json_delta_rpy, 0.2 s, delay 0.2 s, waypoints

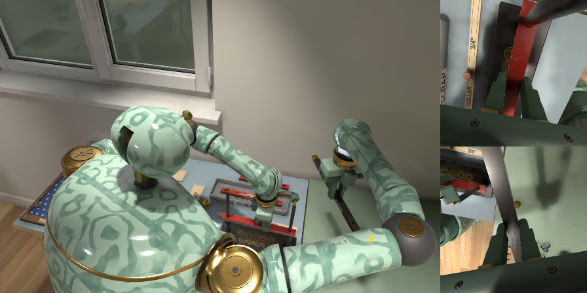R 509 -265 315, -1 -1 -100, 74 -68 0, 17. L 437 -98 116, 5 -6 -100, -92 -38 -3, 21. Base. Camera -201 -424 1032, 60 49 -64, 62 -78 -1

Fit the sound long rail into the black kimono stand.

{"right": {"position": {"x": 0.0, "y": 0.3, "z": -0.4}, "rotation": {"roll": -0.2, "pitch": -0.1, "yaw": -0.1}, "grip": 0.00}, "left": {"position": {"x": 0.6, "y": -0.2, "z": -2.3}, "rotation": {"roll": 0.5, "pitch": 0.4, "yaw": 0.0}, "grip": 0.33}, "base": {"forward": -0.2, "left": -0.1, "turn_left": 0.0}}
